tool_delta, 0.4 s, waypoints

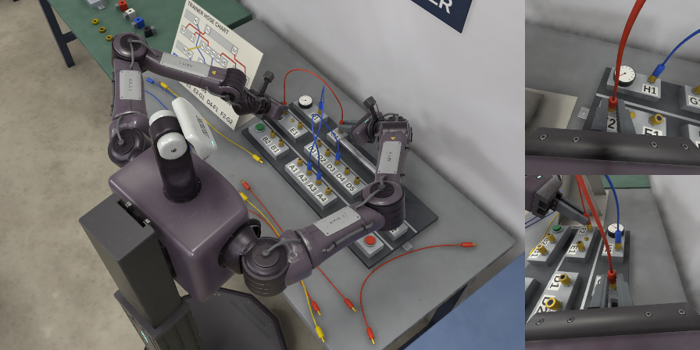R 205 1253 1106, -58 55 60, 70 -3 71, 12. L 18 1252 1193, 51 66 54, 73 0 -68, 12. Base. Camera 1333, -3 80 59, 100 4 0

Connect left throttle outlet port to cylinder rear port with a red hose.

R501501499500498501488 L502500499500498500488 B500500500
